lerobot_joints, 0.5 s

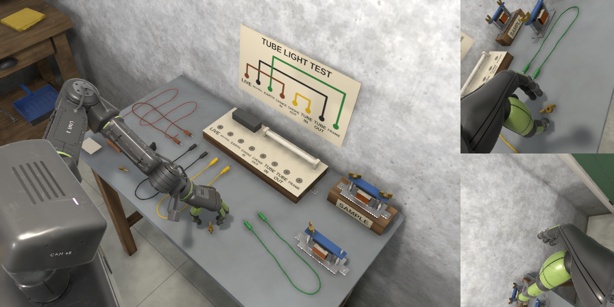R joints 3 41 45 133 -118 77 -75, 431 -390 375, 75 66 -7, 60 -72 -35, 96, tips 15 -12 123, 21 106 124, 4 106 125, -13 107 122, -28 104 102. L joints 89 69 -122 130 31 -43 66, 385 221 53, -1 -1 -100, -93 38 0, 41, tips 14 -19 124, 24 -75 125, 7 -75 125, -10 -40 66, -21 -39 59. Torso joints 450. Base. Camera 137 -351 1048, 32 58 -75, 88 -48 1
{"right_j1.pos": 3.0, "right_j2.pos": 41.3, "right_j3.pos": 44.5, "right_j4.pos": 132.6, "right_j5.pos": -118.0, "right_j6.pos": 76.6, "right_j7.pos": -75.0, "right_grip.pos": 100, "right_thumb_x.pos": 15.0, "right_thumb_y.pos": -12.0, "right_thumb_z.pos": 123.1, "right_index_x.pos": 21.1, "right_index_y.pos": 105.6, "right_index_z.pos": 124.2, "right_middle_x.pos": 4.0, "right_middle_y.pos": 106.3, "right_middle_z.pos": 125.3, "right_ring_x.pos": -12.5, "right_ring_y.pos": 106.7, "right_ring_z.pos": 121.6, "right_little_x.pos": -28.1, "right_little_y.pos": 104.4, "right_little_z.pos": 102.2, "left_j1.pos": 89.5, "left_j2.pos": 68.9, "left_j3.pos": -122.2, "left_j4.pos": 129.9, "left_j5.pos": 30.5, "left_j6.pos": -43.3, "left_j7.pos": 66.5, "left_grip.pos": 43, "left_thumb_x.pos": 14.4, "left_thumb_y.pos": -18.6, "left_thumb_z.pos": 124.3, "left_index_x.pos": 23.9, "left_index_y.pos": -74.7, "left_index_z.pos": 125.3, "left_middle_x.pos": 6.6, "left_middle_y.pos": -75.0, "left_middle_z.pos": 124.9, "left_ring_x.pos": -9.8, "left_ring_y.pos": -40.4, "left_ring_z.pos": 65.6, "left_little_x.pos": -21.1, "left_little_y.pos": -39.5, "left_little_z.pos": 59.2, "t1.pos": 450.4, "forward.pos": 0.0, "left.pos": 0.0, "turn_left.pos": 0.0}

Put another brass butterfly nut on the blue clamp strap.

{"right_j1.pos": 3.0, "right_j2.pos": 41.3, "right_j3.pos": 44.5, "right_j4.pos": 132.6, "right_j5.pos": -117.9, "right_j6.pos": 76.6, "right_j7.pos": -75.0, "right_grip.pos": 100, "right_thumb_x.pos": 14.9, "right_thumb_y.pos": -12.0, "right_thumb_z.pos": 123.1, "right_index_x.pos": 21.1, "right_index_y.pos": 105.6, "right_index_z.pos": 124.2, "right_middle_x.pos": 3.9, "right_middle_y.pos": 106.3, "right_middle_z.pos": 125.3, "right_ring_x.pos": -12.6, "right_ring_y.pos": 106.7, "right_ring_z.pos": 121.6, "right_little_x.pos": -28.2, "right_little_y.pos": 104.3, "right_little_z.pos": 102.2, "left_j1.pos": 83.6, "left_j2.pos": 66.1, "left_j3.pos": -121.2, "left_j4.pos": 126.0, "left_j5.pos": 24.5, "left_j6.pos": -41.8, "left_j7.pos": 70.9, "left_grip.pos": 26, "left_thumb_x.pos": 15.1, "left_thumb_y.pos": -27.2, "left_thumb_z.pos": 124.3, "left_index_x.pos": 23.9, "left_index_y.pos": -64.8, "left_index_z.pos": 125.3, "left_middle_x.pos": 6.6, "left_middle_y.pos": -67.1, "left_middle_z.pos": 124.8, "left_ring_x.pos": -9.8, "left_ring_y.pos": -40.5, "left_ring_z.pos": 65.6, "left_little_x.pos": -20.9, "left_little_y.pos": -39.4, "left_little_z.pos": 59.1, "t1.pos": 450.4, "forward.pos": 0.0, "left.pos": 0.0, "turn_left.pos": 0.0}
